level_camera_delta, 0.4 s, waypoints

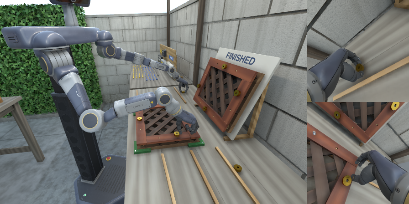R 143 454 597, 0 100 0, 99 0 11, 37, tips 17 22 125, 24 74 125, 6 74 125, -10 40 66, -22 39 60. L 258 518 1290, 0 100 0, -99 0 -12, 22, tips 16 -28 124, 24 -65 126, 7 -65 125, -10 -43 56, -22 -42 51. Base. Camera 536, -2 43 90, 100 4 0

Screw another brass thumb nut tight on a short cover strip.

R461497507500499500503t498497500i500500500r500500500l500500500 L500500500500500500485t501491498i499506499m500502500r500500500l500501500 B500500500
